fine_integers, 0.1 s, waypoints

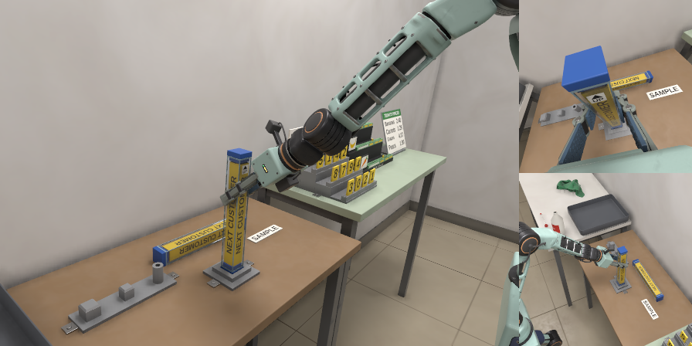R 641 102 207, 74 -4 -67, -7 -100 -3, 37. Base. Camera 153 728 535, 53 -78 -32, -81 -58 7
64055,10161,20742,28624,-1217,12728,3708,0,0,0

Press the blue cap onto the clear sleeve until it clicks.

63993,10404,20745,28512,-1127,12717,2757,-18,-46,-1
